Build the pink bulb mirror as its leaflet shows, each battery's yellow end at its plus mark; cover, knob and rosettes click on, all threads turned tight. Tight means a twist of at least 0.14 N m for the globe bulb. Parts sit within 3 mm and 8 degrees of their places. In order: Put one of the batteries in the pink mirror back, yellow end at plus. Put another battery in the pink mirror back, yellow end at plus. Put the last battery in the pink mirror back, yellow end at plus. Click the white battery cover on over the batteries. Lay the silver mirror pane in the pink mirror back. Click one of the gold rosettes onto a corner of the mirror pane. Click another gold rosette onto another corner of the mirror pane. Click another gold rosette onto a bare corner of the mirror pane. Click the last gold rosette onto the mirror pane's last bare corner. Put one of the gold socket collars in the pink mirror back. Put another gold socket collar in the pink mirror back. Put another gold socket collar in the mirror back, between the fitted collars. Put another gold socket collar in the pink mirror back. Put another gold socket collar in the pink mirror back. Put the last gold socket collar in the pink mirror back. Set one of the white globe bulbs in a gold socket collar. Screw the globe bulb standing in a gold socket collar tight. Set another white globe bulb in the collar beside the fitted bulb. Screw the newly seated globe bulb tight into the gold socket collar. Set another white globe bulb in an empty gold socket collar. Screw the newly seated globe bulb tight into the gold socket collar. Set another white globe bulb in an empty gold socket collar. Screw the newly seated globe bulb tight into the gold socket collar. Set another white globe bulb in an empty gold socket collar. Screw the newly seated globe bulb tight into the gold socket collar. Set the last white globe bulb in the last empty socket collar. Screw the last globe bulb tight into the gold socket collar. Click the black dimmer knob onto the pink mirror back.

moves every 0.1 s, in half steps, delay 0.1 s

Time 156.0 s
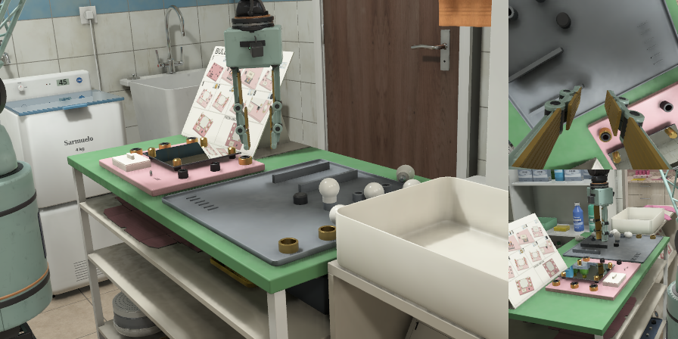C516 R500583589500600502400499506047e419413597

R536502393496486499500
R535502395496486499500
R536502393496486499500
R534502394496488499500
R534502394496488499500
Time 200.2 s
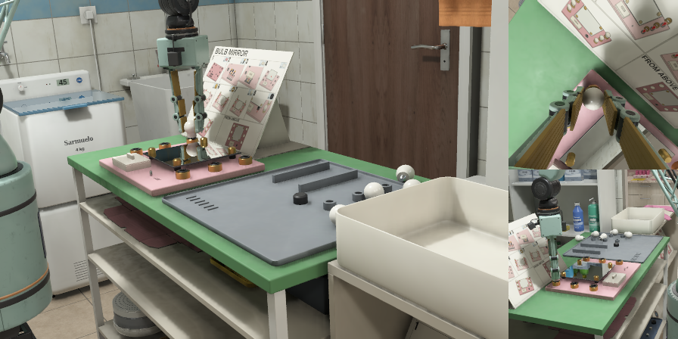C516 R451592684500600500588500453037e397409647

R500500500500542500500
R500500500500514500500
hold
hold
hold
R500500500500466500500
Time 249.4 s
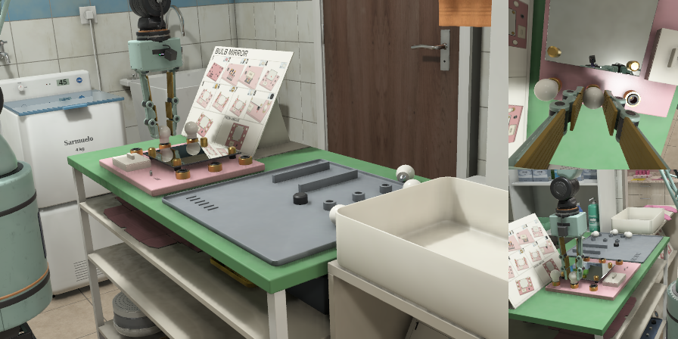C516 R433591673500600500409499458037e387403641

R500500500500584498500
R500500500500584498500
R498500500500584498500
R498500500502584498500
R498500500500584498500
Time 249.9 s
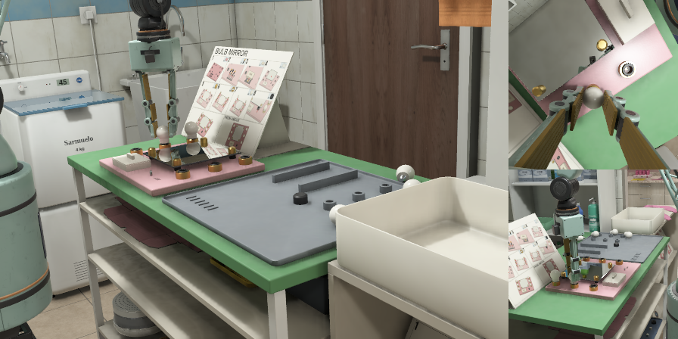C516 R433591673499600500406500534037e387403641

R498500500500584498500
R498500500500584498500
R498500500500584498500
R498500500500582500500
R498500500500582500500
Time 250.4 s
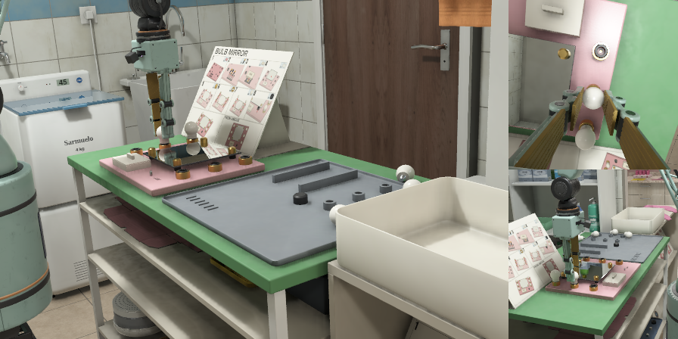C516 R433591673500600500450500587037e387403641

R498500500498584500500
R498500500498584500500
R498500500500584500500
R498500500500584500500
R498500500498584500500
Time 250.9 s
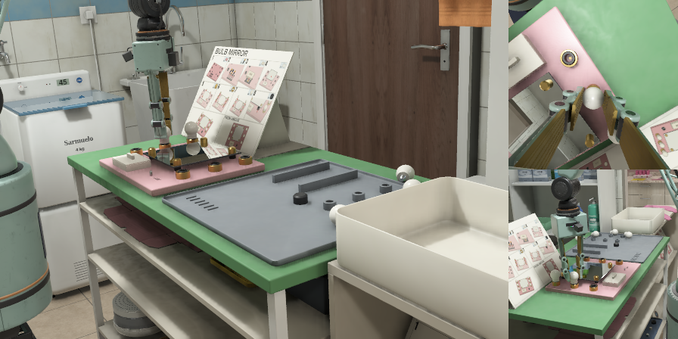C516 R433592673500600500525500597037e387403641

R498500500500584500500
R498500500500584500500
R498500502500582502500
R498500502500582500500
R498500502500584500500
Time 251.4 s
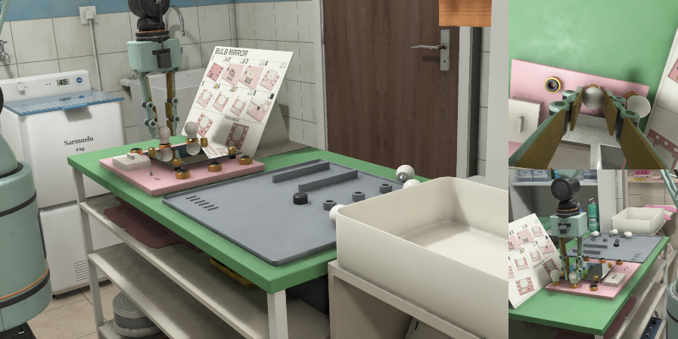C516 R433592673500600500589500545037e387403641

R498500502500584500500
R498500502502584500500
R498500502502582500500
R500500502502584500500
R500500502502584500500
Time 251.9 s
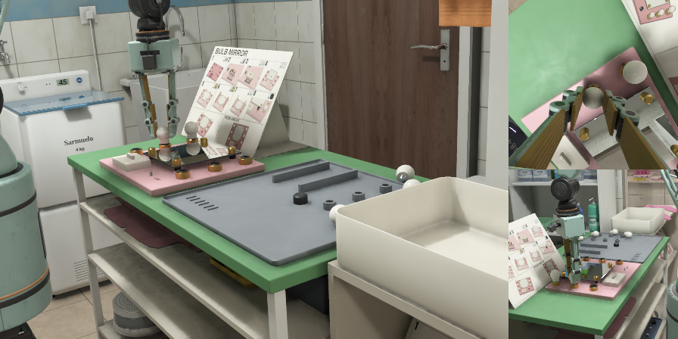C516 R433592673500600499595500470037e387403641

R500500502502574500510
R498500502500542500500
hold
R500500500502500500500
hold
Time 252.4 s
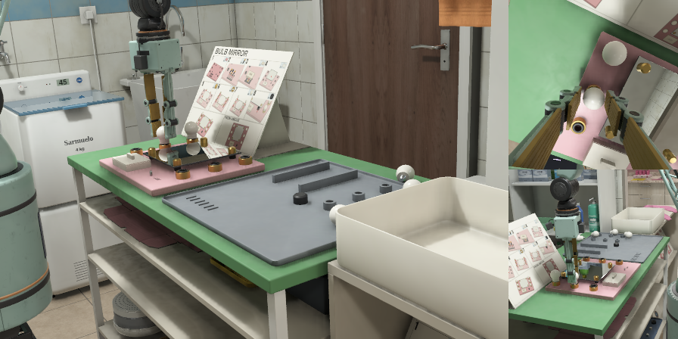C516 R432592673500600499574500433047e388403642

hold
hold
R500500500500466500500
R500500500500430500500
R500500500500414500500
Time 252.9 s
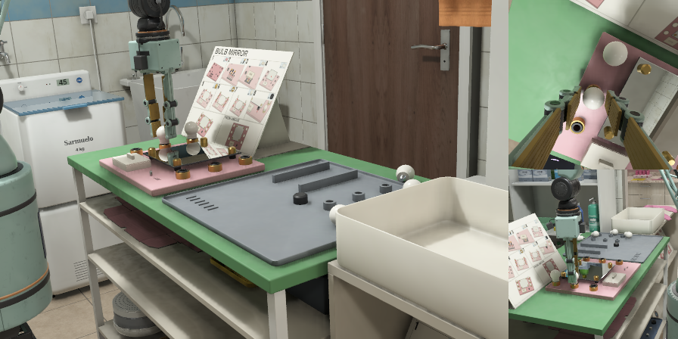C516 R432592673500600500584500446047e387403641

R500500500500416500500
R500500500500416500500
R500500500500416500500
R500500500500416500500
R500500502500416500500
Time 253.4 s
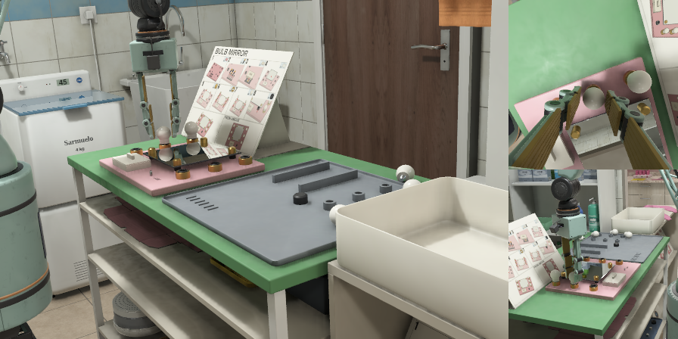C516 R432592673500600500598500521047e387403641

R500500500500416500500
R500500500500416500500
R500500500500416500500
R500500500500416500500
R500500500498416500500
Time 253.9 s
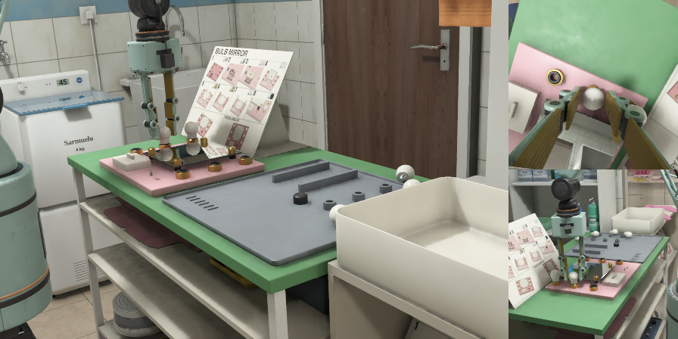C516 R432592673500600500554500584047e387403641

R500500500498434500484
R500500500500468500500
hold
R500500500500500500500
hold
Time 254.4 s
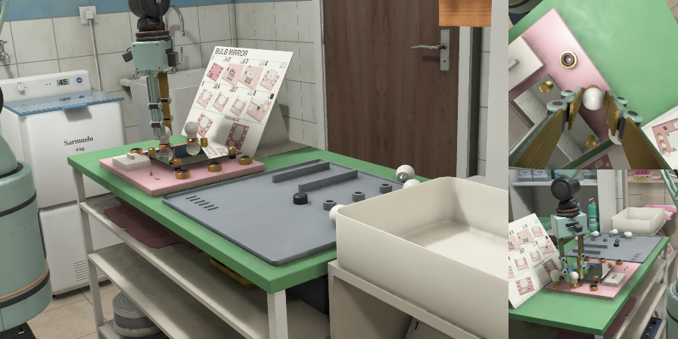C516 R432592673500600500519500598039e387403641

hold
hold
hold
R500500500500534500490
R500500500500570500500
R500500500500584500500
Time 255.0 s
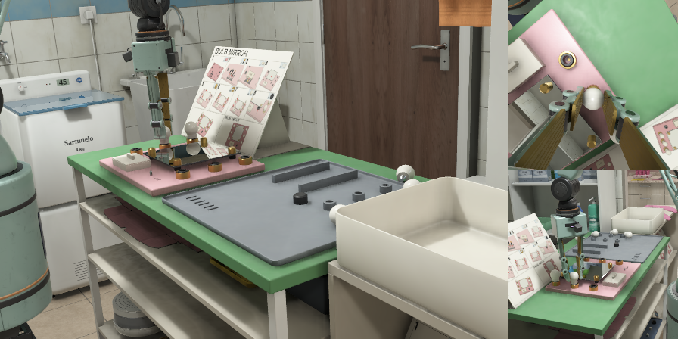C516 R432592673500600500535500594037e387403641

R500500500500584500500
R500500500500584500500
R500500500500584500500
R500500500500584500500
R500500500500582500500
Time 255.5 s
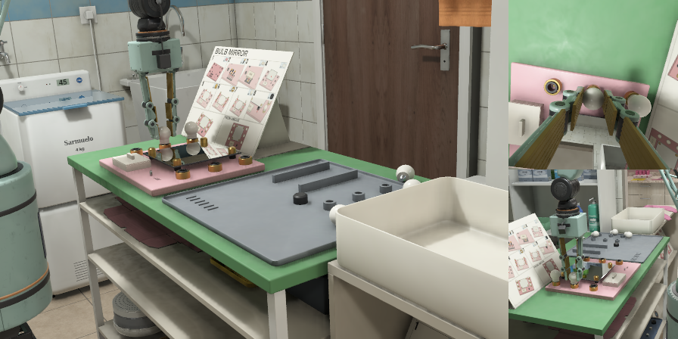C516 R433592673500600500591500542036e388403641

R500500500500582500500
R500500500500584500500
R500500498500584500500
R498500498500584500500
R498500500500584500500
